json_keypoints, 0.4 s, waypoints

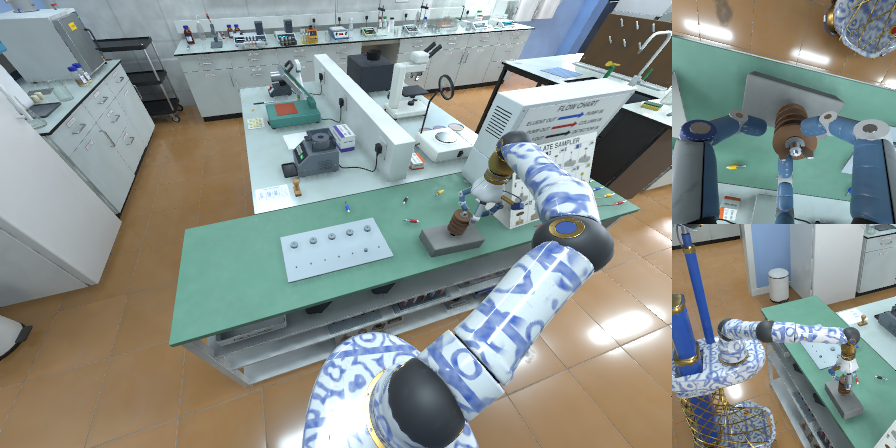R 532 -362 158, 0 -1 -100, 10 99 -1, 44, tips 0 -29 133, 25 14 133, -27 17 133. Base. Camera 19 143 732, 67 -7 -74, -10 -99 0
{"arm": {"points": [531.7, -360.5, 277.9, 528.5, -393.2, 158.2, 535.1, -329.9, 157.6], "thumb": [0.0, -29.1, 132.7], "index": [24.8, 14.2, 132.8], "middle": [-26.7, 17.4, 133.3]}, "base": [0.0, 0.0, 0.000]}

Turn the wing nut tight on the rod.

{"arm": {"points": [506.2, -361.3, 286.3, 500.9, -392.4, 166.6, 511.9, -332.5, 166.0], "index": [24.2, 13.8, 132.1], "middle": [-24.2, 12.0, 131.8]}, "base": [0.0, 0.1, 0.000]}
